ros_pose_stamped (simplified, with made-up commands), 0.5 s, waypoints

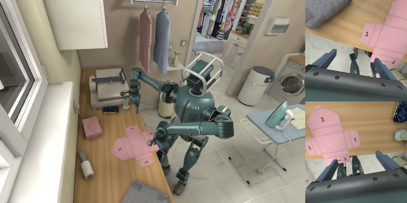R 307 -332 1133, 0 1 -100, -37 -93 -1, 110. L 426 29 1071, 0 0 -100, -42 -91 0, 110. Base. Camera 928 350 1920, -61 -50 -62, -67 74 7
right_pose: {position: {x: 0.3068, y: -0.3323, z: 1.1331}, orientation: {x: -0.982, y: 0.190, z: -0.001, w: 0.004}}
right_gripper: {position: 0.1100}
left_pose: {position: {x: 0.4259, y: 0.0294, z: 1.0706}, orientation: {x: 0.977, y: -0.214, z: 0.002, w: 0.001}}
left_gripper: {position: 0.1100}
base: {forward: 0.0000, left: 0.0000, turn_left: 0.000}

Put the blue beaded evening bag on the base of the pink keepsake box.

right_pose: {position: {x: 0.2947, y: -0.5156, z: 1.0750}, orientation: {x: -0.954, y: 0.300, z: -0.002, w: 0.000}}
left_pose: {position: {x: 0.4259, y: 0.0272, z: 1.0683}, orientation: {x: 0.976, y: -0.217, z: 0.006, w: 0.005}}
base: {forward: -0.0001, left: -0.0001, turn_left: 0.000}
